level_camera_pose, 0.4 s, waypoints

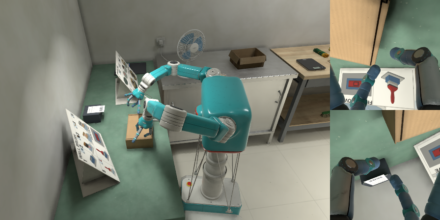R -251 919 1278, -60 77 -23, -60 -62 -51, 24, tips 0 -19 123, 96 0 109, 0 19 123, -96 0 108. L -150 911 987, -29 95 4, 84 28 -47, 24, tips 0 19 123, 96 0 109, 0 -19 123, -97 0 108. Base. Camera 1045, -1 60 80, 100 2 0
R437730569440577477440438449024t500500500i500500500m500500500r500500500 L462728497471595504584528453024t500500500i500500500m500500500r500500500 B500500500

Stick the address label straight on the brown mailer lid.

R399728578418554481447416490024t500501500r499500500 L453724491492600500599508493024r501500500
